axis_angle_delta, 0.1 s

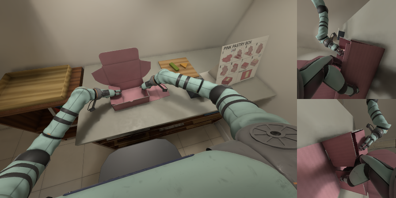R 540 -110 831, 47 5 -88, -10 100 0, 0, tips 12 32 104, 17 41 105, 2 42 104. L 518 96 856, 52 -16 -84, 3 99 -16, 58, tips 13 -7 105, 18 -78 106, 3 -77 105. Base. Head -14 53. Camera 106 -18 1397, 51 -15 -85, -25 -97 2

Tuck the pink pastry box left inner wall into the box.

right position: 0.0 0.0 -0.3; rotation: -0.31 0.95 -0.01 0.5; gripper: 0.0; thumb: 0.7 3.4 -2.0; index: -0.3 -3.0 -2.0; middle: 0.2 -0.8 -0.4
left position: 0.1 0.0 -0.2; rotation: 0.50 -0.80 0.34 1.5; gripper: 4.0; thumb: 0.0 -0.5 0.0; index: 0.0 0.4 0.0; middle: 0.0 0.4 0.0
base: 0.0 0.0 0.0
